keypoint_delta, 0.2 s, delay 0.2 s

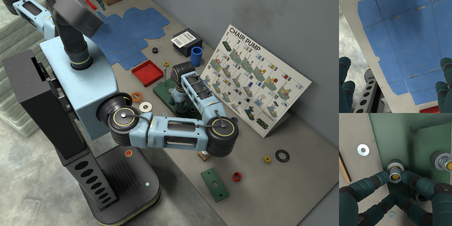R 54 925 647, 0 100 0, 89 0 46, 10, tips 19 -13 130, 19 13 130, -19 5 130, -19 -5 130. L -398 799 1163, 0 100 0, 95 0 32, 112, tips 19 66 131, 19 -66 131, -19 -66 131, -19 66 131. Base. Camera 999, 0 83 55, 100 0 0

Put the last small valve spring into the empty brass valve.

R500504500510501506492501496t500510496i500484493m500482491r500518491 L500500500 B500500500
